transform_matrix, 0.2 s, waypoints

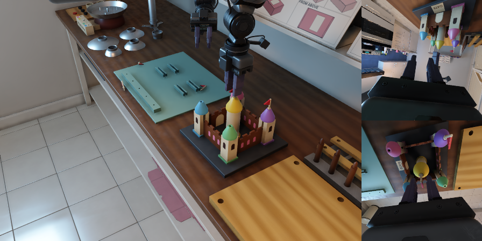R 345 -8 207, -2 -1 -100, 37 -93 0, 27. L 306 232 252, -24 -87 -43, 96 -27 1, 30. Base. Camera 67 -816 748, 11 78 -61, 98 -17 -4
right matrix: 0.931 0.365 -0.017 0.345 0.365 -0.931 -0.008 -0.008 -0.019 0.001 -1.000 0.207; gripper: 0.027
left matrix: 0.122 0.964 -0.237 0.306 0.412 -0.267 -0.871 0.232 -0.903 0.008 -0.430 0.252; gripper: 0.030
base: 0.000 0.000 0.000

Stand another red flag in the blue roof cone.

right matrix: 0.934 0.357 -0.017 0.344 0.357 -0.934 -0.008 -0.014 -0.019 0.001 -1.000 0.233
left matrix: 0.235 0.945 -0.230 0.288 0.396 -0.309 -0.865 0.258 -0.888 0.112 -0.447 0.247; gripper: 0.020
